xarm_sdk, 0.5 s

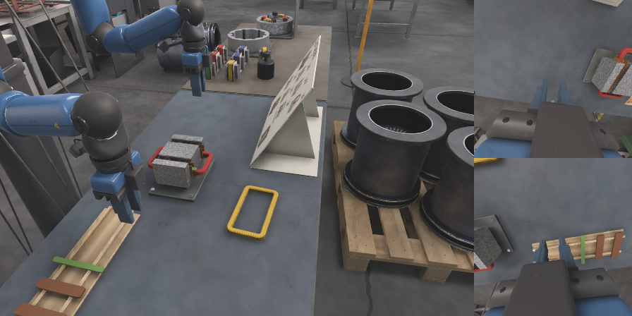R 362 -314 113, 1 1 -100, -14 -99 -1, 25. L 413 148 167, 0 0 -100, -13 -99 0, 25. Base. Camera 640 -744 583, -10 79 -60, 99 11 -3
right.set_servo_cartesian([361.7, -314.0, 113.4, -179.4, -0.3, -8.1])
right.set_gripper_position(222)
left.set_servo_cartesian([413.0, 148.1, 167.1, 179.8, 0.1, -7.7])
left.set_gripper_position(226)
base.move(0.0, 0.0, 0.0)

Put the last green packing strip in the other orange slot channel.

right.set_servo_cartesian([322.0, -390.4, 60.4, -179.9, -0.2, -8.1])
left.set_servo_cartesian([413.1, 148.1, 167.1, 179.8, 0.1, -7.7])
base.move(0.1, 0.1, 0.0)
